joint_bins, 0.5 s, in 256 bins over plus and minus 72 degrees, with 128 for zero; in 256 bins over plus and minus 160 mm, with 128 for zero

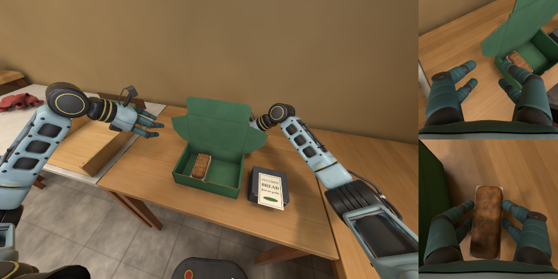R joints 53 25 -41 76 71 -78 60, 609 -88 72, 22 56 -80, 88 -47 -8, 45, tips 19 -31 131, 19 31 131, -19 31 131, -19 -34 131. L joints 31 60 -9 120 84 -79 82, 501 231 212, 50 -50 -71, -71 -70 0, 40, tips 19 28 131, 19 -28 131, -19 -28 131, -19 28 131. Torso joints 624. Base. Head 4 45. Camera 135 8 527, 70 5 -71, 8 -100 0

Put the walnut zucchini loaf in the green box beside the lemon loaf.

111 161 145 158 137 127 143 68 128 128 128 128 128 128 128 128 128 128 128 128 128 128 128 128 128 128 128 91 128 128 128 128 128 128 128 128 128 128 128 128 128 128 128 128 128 128
